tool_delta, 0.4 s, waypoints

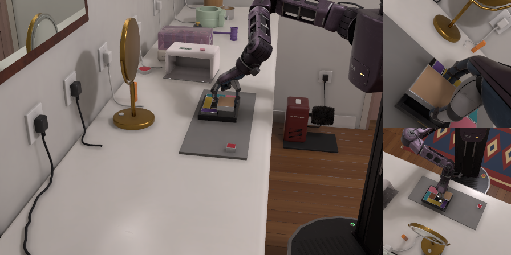R 121 666 1521, -1 100 0, -99 -1 15, 51, tips 13 7 104, 20 70 105, 6 70 105, -8 35 48, -18 34 44. Base. Camera 735, 0 45 89, 100 -1 0

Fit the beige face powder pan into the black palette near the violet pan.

R489496507501500501485t500513499i500494500m500493499r499501499l500501499 B500500500
